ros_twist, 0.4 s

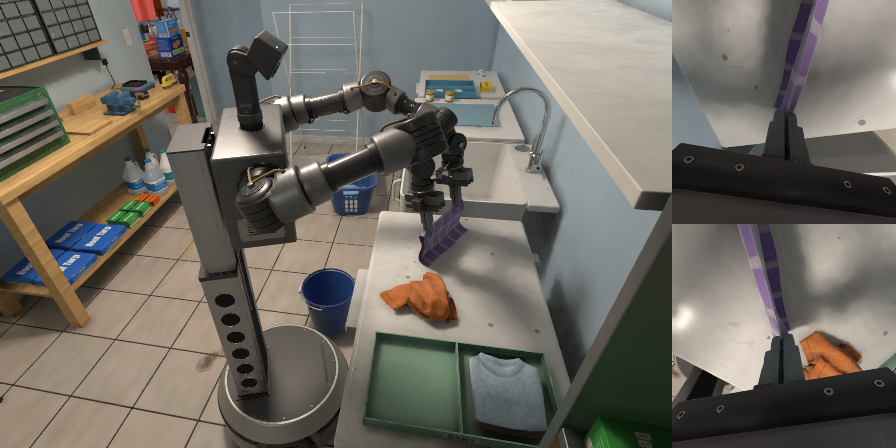R 538 -87 973, 15 -18 -97, 63 -74 24, 2. L 678 30 972, 15 -18 -97, -62 75 -24, 2. Base. Camera 142 -1031 1713, 9 81 -58, 99 -15 -4

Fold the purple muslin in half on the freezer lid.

right_twist: {linear: {x: -0.031, y: 0.037, z: -0.041}, angular: {x: -0.06, y: -0.05, z: -0.02}}
right_gripper: {position: 0.000}
left_twist: {linear: {x: -0.029, y: 0.036, z: -0.040}, angular: {x: -0.05, y: -0.04, z: 0.00}}
left_gripper: {position: 0.000}
cmd_vel: {linear: {x: 0.000, y: 0.000}, angular: {z: 0.000}}
